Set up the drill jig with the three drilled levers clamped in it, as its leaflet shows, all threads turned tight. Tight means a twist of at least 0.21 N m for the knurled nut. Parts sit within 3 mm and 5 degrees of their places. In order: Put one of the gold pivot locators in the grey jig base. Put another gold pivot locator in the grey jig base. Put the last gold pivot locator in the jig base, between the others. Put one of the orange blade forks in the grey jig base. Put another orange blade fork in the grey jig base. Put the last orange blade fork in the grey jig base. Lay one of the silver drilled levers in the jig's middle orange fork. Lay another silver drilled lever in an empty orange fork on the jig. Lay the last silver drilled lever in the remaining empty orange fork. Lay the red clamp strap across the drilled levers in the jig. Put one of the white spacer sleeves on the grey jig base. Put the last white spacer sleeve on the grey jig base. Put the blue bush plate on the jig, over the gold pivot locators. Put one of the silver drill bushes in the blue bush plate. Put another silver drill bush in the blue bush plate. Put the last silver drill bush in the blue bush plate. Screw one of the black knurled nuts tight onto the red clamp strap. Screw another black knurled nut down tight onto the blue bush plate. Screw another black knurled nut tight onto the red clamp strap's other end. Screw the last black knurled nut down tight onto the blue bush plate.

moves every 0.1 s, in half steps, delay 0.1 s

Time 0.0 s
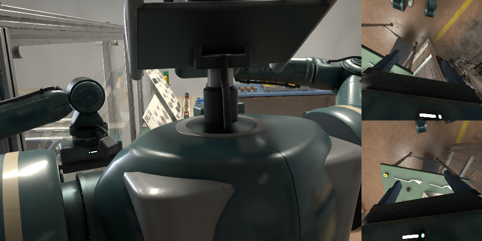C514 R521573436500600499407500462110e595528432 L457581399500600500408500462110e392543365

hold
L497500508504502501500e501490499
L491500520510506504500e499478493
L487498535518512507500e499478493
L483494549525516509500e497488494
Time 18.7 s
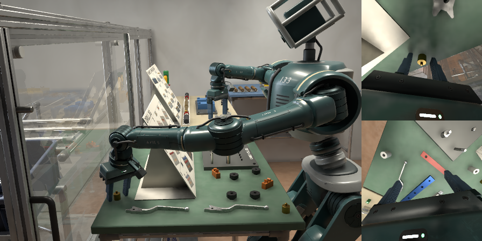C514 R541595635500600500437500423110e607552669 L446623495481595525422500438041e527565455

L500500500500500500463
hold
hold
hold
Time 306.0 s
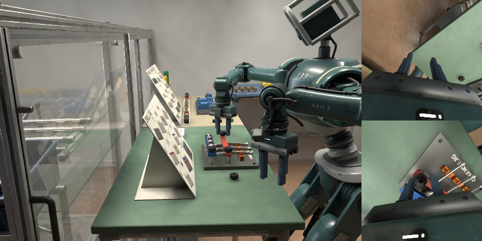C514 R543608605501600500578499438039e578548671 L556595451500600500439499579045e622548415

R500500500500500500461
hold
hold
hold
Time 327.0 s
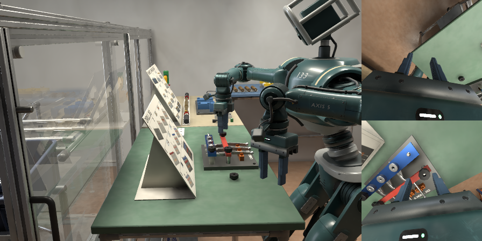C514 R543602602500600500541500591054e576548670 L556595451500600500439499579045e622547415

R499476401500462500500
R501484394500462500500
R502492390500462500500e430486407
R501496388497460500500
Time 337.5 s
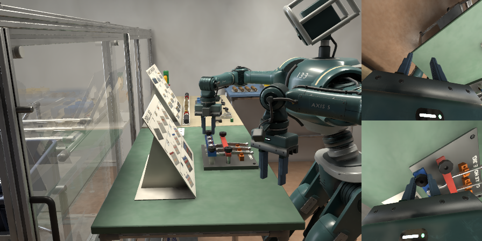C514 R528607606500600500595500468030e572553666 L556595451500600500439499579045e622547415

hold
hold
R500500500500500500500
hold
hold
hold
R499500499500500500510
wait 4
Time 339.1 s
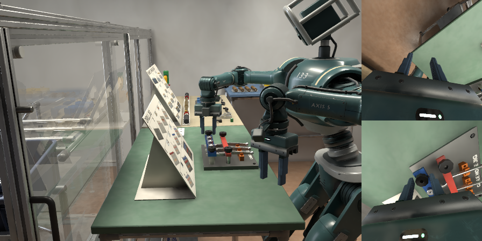C514 R527607606500600500595500467040e572553666 L556595451500600500439499579045e622547415

R500502497499442499500
R500502497500412500500
R500502500501392501500
R500500500500382500500
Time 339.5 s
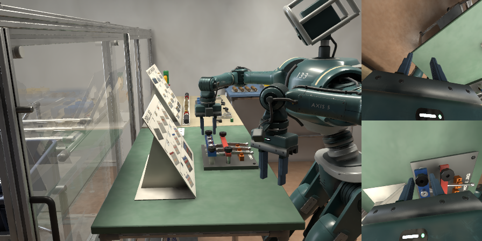C514 R528607606501600500599499514040e572553666 L556595451500600500439499579045e622547415

R500500500500378500500
R500500500500378500500e499496499
R500500500500378500500
R500500500499380501500
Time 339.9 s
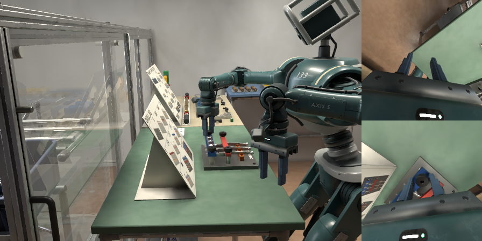C514 R528607606501600500553499585040e571553666 L556595451500600500439499579045e622547415

R500502500499380501500
R500500500501378501500e499496499
R500500500501378501500 Le500506500
R500500500500378500500e500496500
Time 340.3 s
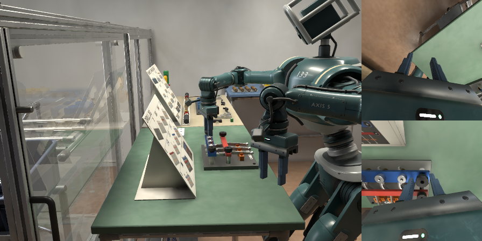C514 R527607606500600501468499595040e571553666 L556595451500600500439499579045e622546415

R500500500499378499500 Le500504500
R499498499499378501500
R500502500500378500500e500498500
R500498500500378500500
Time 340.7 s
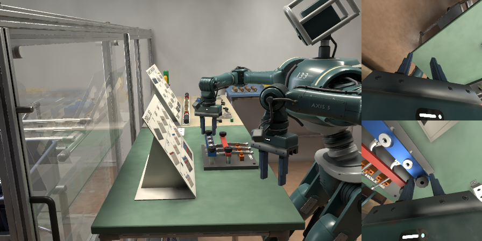C514 R527607606500600500407500536040e571553666 L556595451500600500439499579045e622547415

R500500500500378500500
R500500500499378501500
R500500500499378501500
R500500500500378500500e499496499
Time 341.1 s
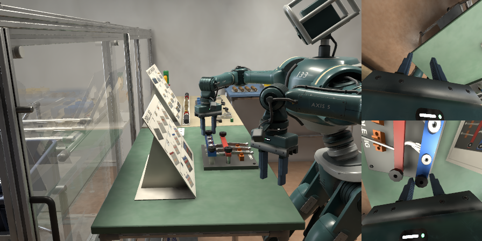C514 R527607606500600500413500451040e572553666 L556595451500600500439499579045e622546415

R500500500500380500500 Le500506500
R500500500500380500500e497496497
R500500500500378500500
R501498499501378501500
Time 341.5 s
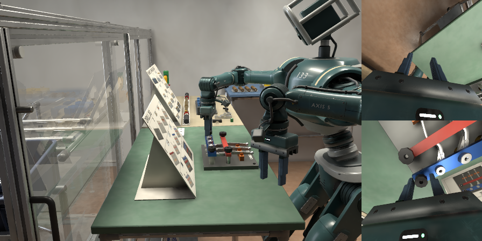C514 R527607606501600499482500402040e572553666 L556595451500600500439499579045e622547415

R501502499500380500500
R500500500500396500500
R500500500500418500500
R500500500500452500500
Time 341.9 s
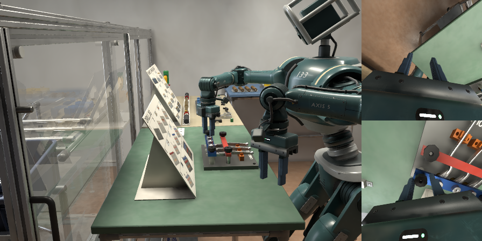C514 R528607606501600500558499418040e572552666 L556595451500600500439499579045e622546415

R500500500500480500500
hold
hold
R500500500500502500460
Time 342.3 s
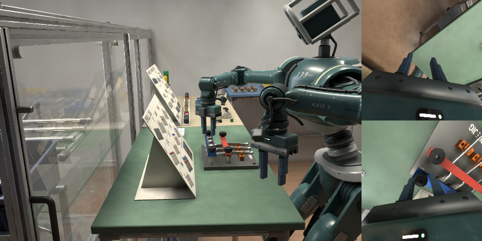C514 R528607606501600500570499428040e571553666 L556595451500600500439499579045e622546415

hold
hold
hold
R503500497500502500500e499494499
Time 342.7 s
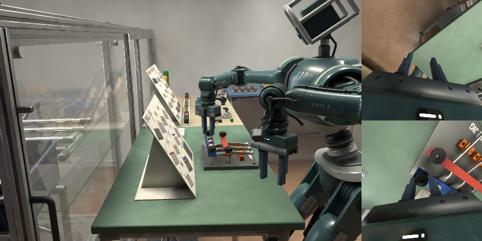C514 R527607606501600500569499428031e572553666 L556595451500600500439499579045e622546415

R503500497500524500500e500492500 Le500506500
R503500497500554500500
R503500497500586500500
R503500497500608500500
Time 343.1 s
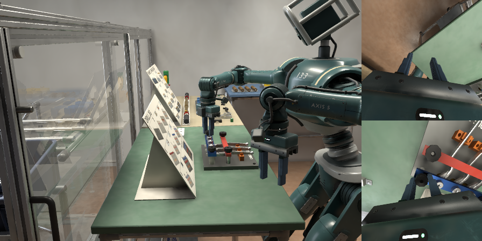C514 R527607606501600500548500412031e571552666 L556595451500600500439499579045e622547415

R503500497501620499500
R503500497501624499500
R503500494500624497500e497498497
R503500494500624497500 Le500500500
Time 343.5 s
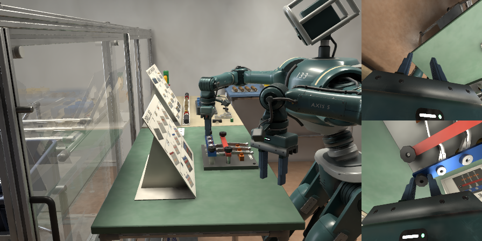C514 R527607606500600500466500406031e572553666 L556595451500600500439499579045e622547415

R503500494500622497500e497498497
R503500494500622497500 Le500506500
R503500494500622497500e496498496
R502500493500624497500 Le500506500
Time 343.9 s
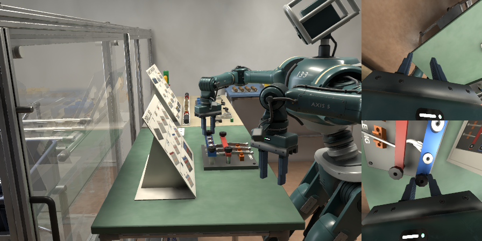C514 R527607606500600500406500467031e572552666 L556595451500600500439499579045e622546415

R502500493500624497500e497496500
R502500493500624497500 Le500506500
R499500493499622499500
R499500493499622499500
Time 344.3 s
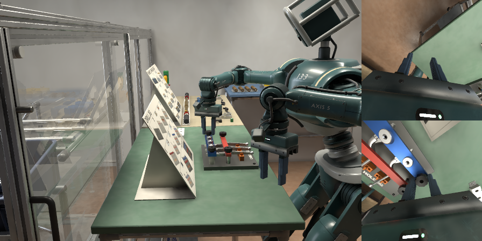C514 R528607606501600501415500552031e572552666 L556594451500600500439499579045e622548415

R499500493499624499500
R499500493499624499500
R497500494499624499500
R497500494499622499500
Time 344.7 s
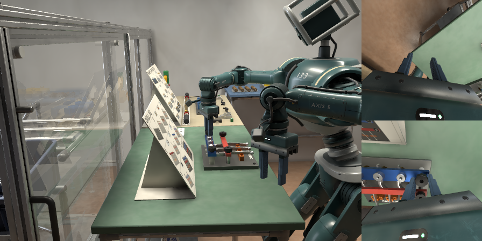C514 R528608606501600500486500599031e572552666 L556595451500600500439499579045e622547415

R497500494499622499500
R497500494499624499500e499500499
R497500497499624499500
R497500497500624500500
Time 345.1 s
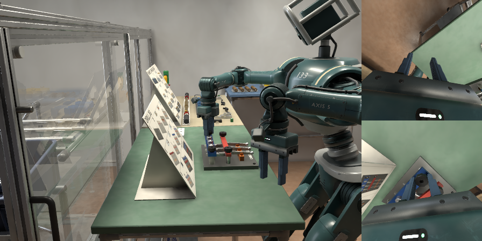C514 R528608606501600500567499574031e572553666 L556594451499600500439499579045e622547415

R497500497500624500500
R499500499500622500500e499500499
R499500499500604500500
R500500497499582499500
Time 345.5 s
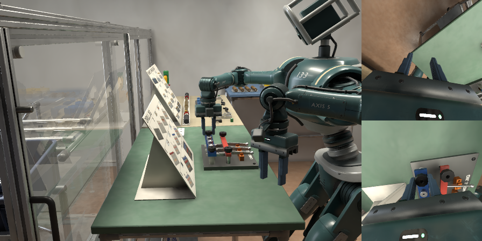C514 R528608606501600500600499496031e572553666 L556595451500600500439499579045e622546415

R500500497499548499500
R500500497500520500500
hold
hold
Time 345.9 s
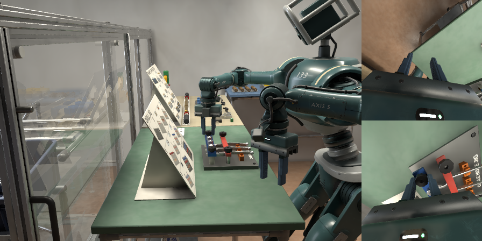C514 R527608606500600500594500467031e572554666 L556595451500600500439499579045e622546415

R501500499499498499510
R501500499499498499508
hold
hold
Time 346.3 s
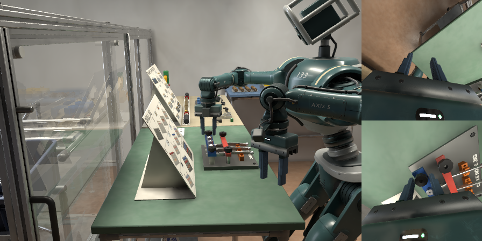C514 R528608606501600499595499467039e572554666 L556595451500600500439499579045e622546415

R500500500500498500500
R500500500500476500500
R500500500500444500500
R500500500501414501500e497494497
R500500500501392501500 Le500502500
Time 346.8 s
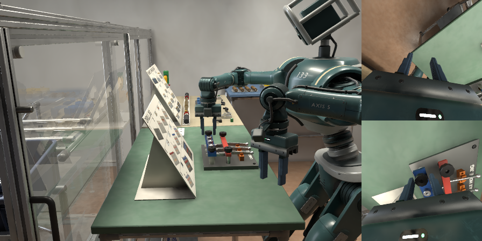C514 R528608606501600499600499493039e572554666 L556595451500600500439499579045e622546415

R500500500500382500500
R500502500500378500500e499498499
R499500501499378501500
R500500500500378503500
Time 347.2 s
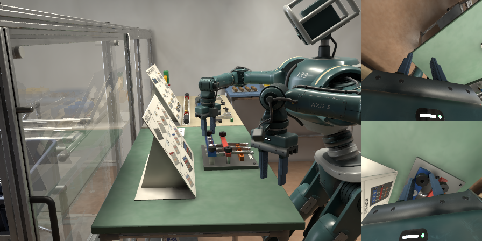C514 R528608606501600500571499571039e571553666 L556594451500600500439499579045e622546415

R500500500501378501500
R500500500501378501500
R500500500500378500500e499496499
R500500500500378500500
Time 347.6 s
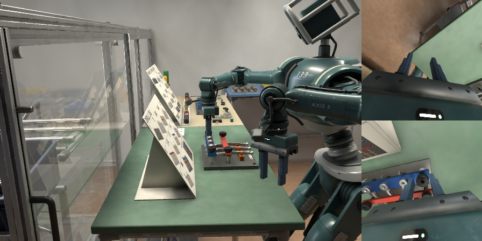C514 R528608606500600500490500600039e571553666 L556595451500600500439499579045e622546415

R500500500500378500500
R500500500500378500500
R500500500500378503500e501494501
R500500500500378503500
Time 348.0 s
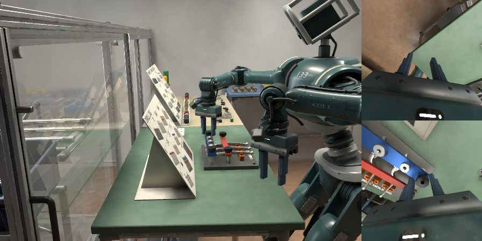C514 R528608606500600500417500556039e571553666 L556595451500600500439499579045e622546415

R500498500500378500500
R500498500500378500500
R500500500500378500500
R500502500501378501500
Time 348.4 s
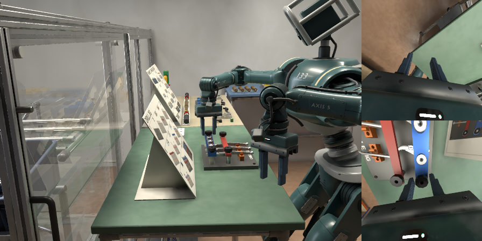C514 R528608606500600499404499471039e572552666 L556595451500600500439499579045e622547415

R500502500501378501500e499494499
R500500500500378500500
R500498500500378500500
R500500500500378500500
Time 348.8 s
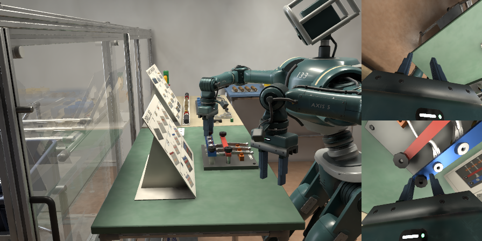C514 R528608606500600499461499408039e572552667 L556595451500600500439499579045e622547415

R500500500501378501500
R500500500501380501500
R500500500500396500500e497496497
R500500500500420500500
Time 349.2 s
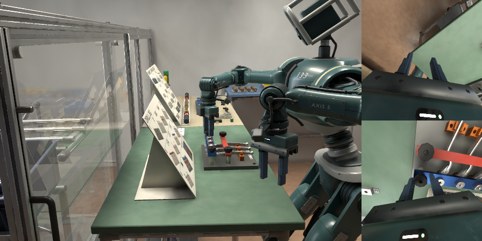C514 R528608606500600499545499411039e572552666 L556595451500600500439499579045e622547415

R500500500500452500500
R500502500500480500500
R500500500
hold
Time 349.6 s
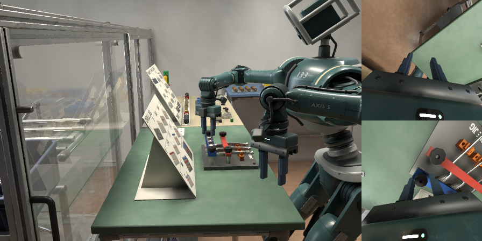C514 R528608606501600499569499428039e572552666 L556595451500600500439499579045e622546415

R500500500500502500461
R500500500
R500500500500500500500
hold
R503500497500502500500
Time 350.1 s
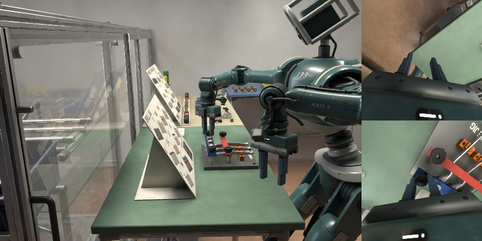C514 R527608606501600499569499428029e572552666 L556595451500600500439499579045e622546415

R503500497500524500500
R503500497500554500500
R503500497500586497500
R503500497500608497500e499496499 Le501500501
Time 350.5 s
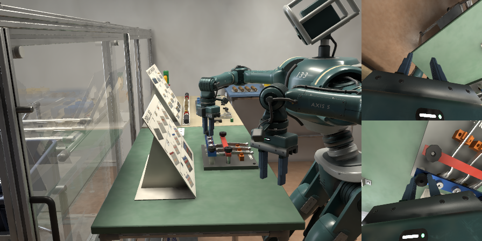C514 R527608606500600499548499412029e572552666 L556595451500600500439499579045e622546415

R503500497500620497500
R504500496500624497500
R504500496499624496500
R503500494499622496500
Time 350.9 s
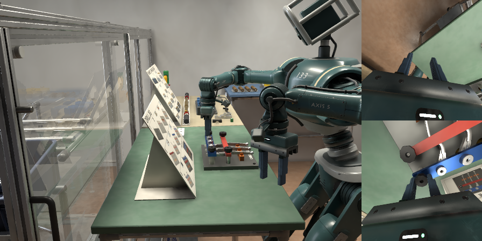C514 R527608606500600500466500406029e572552667 L556595451500600500439499579045e622546415

R503500494499622496500e497500497
R503500494497624497500 Le499504499
R502500493497624497500e497498497
R502500493497622497500
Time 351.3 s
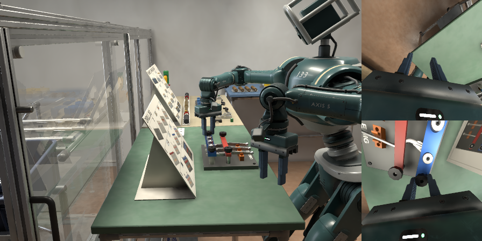C514 R527608607500600500406500467029e572552667 L556595451500600500439499579045e622546415

R500500492497622497500
R500500492497624497500
R500500492496624499500e497500497
R499500493496622499500
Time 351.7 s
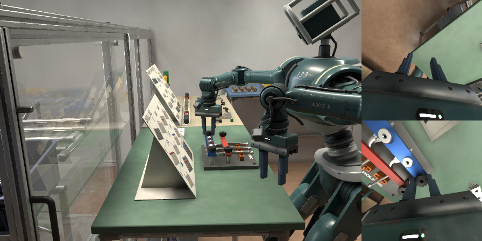C514 R528608607500600501414500552029e572553666 L556595451500600500439499579045e622546415

R499500493496622499500
R497500491496624499500
R496500493496624499500e499500499
R497500494494624500500e503494503
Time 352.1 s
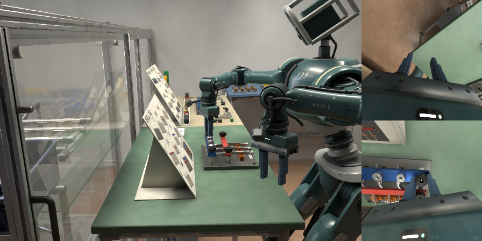C514 R528608606501600501485499599029e572553666 L556594451500600500439499579045e622547415

R497500494496624501500
R496500496497622500500
R496500496497622500500
R497500497497624500500
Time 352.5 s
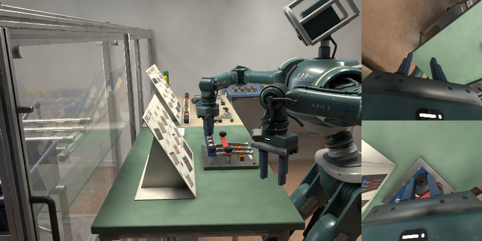C514 R528608606501600500567499575029e571552666 L556595451500600500439499579045e622547415

R497500497497624500500
R497500497497622500500e503496503
R499500499497604500500
R499500499499582501500
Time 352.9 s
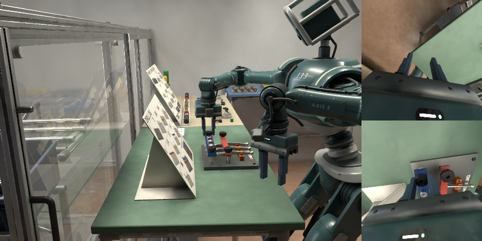C514 R528608606501600500600499497029e571553666 L556595451500600500439499579045e622547415

R500500497500548500500
R501500499499520501500
hold
hold
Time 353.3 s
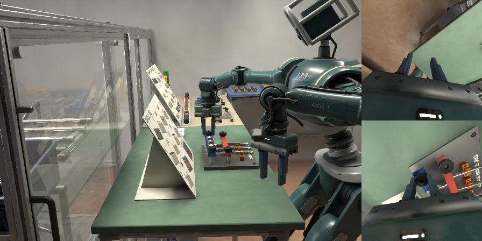C514 R527608606500600500594499467029e572553666 L556595451500600500439499579045e622547415

R501500499500498500510
hold
hold
hold
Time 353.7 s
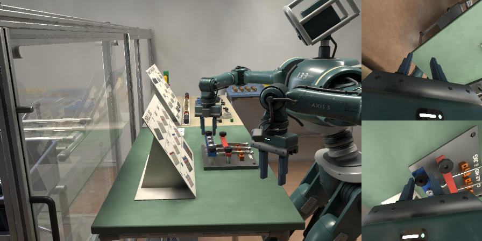C514 R528608606501600500595499467039e571553666 L556595451500600500439499579045e622547415

R500500500499498501500
R500500500500476500500
R500500500500444500500
R500500500500414500500
R500500500500392500500
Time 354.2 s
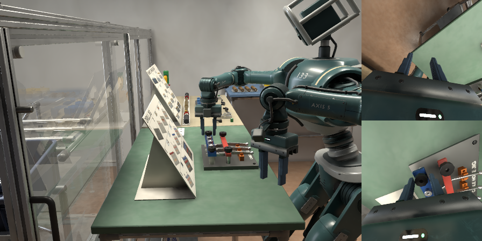C514 R528608606501600499600499494039e572553666 L556595451500600500439499579045e622547415

R500500500500382500500
R500500500500378500500e499496499
R500500500499378501500
R500500500500378503500
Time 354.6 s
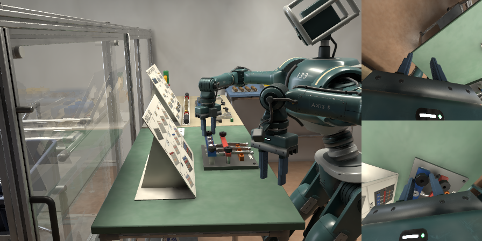C514 R528608606502600500578499563039e571553666 L556595451500600500439499579045e622547415

R500500500500378503500
R499500501501378501500e497496497
R499500501500378500500
R500500500500378500500
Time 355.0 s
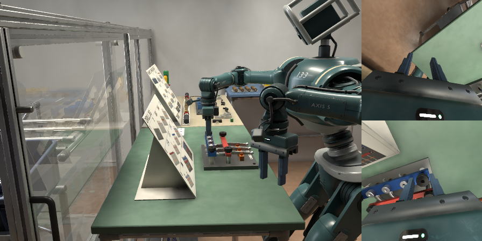C514 R528608606501600500501500600039e571553666 L556595451500600500439499579045e622546415

R500500500500378500500
R500500500500378500500
R500500500499378501500e500494500
R500500500499378501500
